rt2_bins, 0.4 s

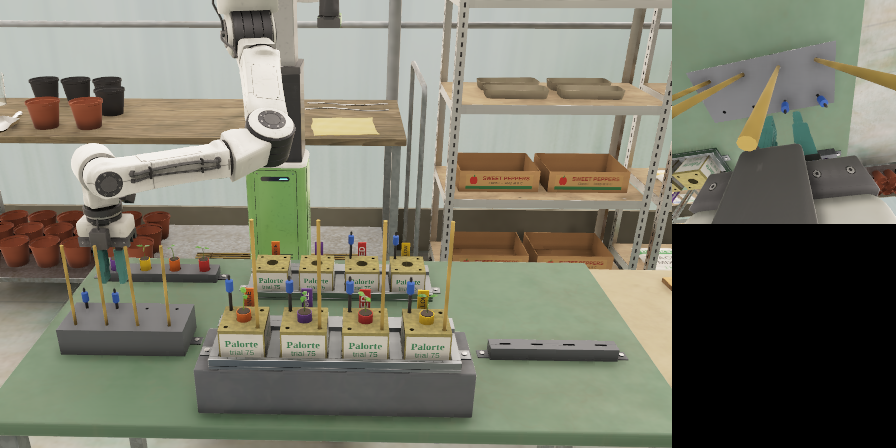R 809 -211 128, -1 0 -100, 1 -100 0, 26. Base. Camera 1903 263 738, -91 -3 -41, -4 100 0

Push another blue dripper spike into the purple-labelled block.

0 128 127 99 128 128 128 185 128 128 128
